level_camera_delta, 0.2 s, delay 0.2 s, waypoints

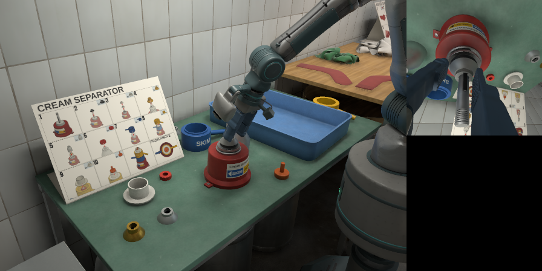R 79 477 885, -36 93 11, -67 -17 -72, 46. Base. Camera 637, 0 47 88, 100 0 0

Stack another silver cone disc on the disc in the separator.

R510460470499490500500 B500500500
